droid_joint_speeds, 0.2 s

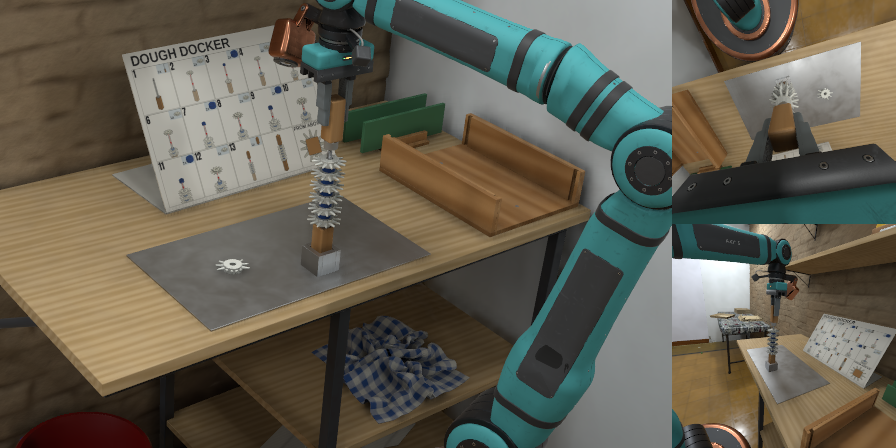R joints -18 -20 102 0 98 20, 418 117 1110, 0 0 -100, 3 100 0, 27. Camera -871 1191 1820, 67 -57 -48, -61 -79 8

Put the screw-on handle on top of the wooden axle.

[0.00, -0.01, 0.05, 0.00, -0.04, 0.00, 1.00]
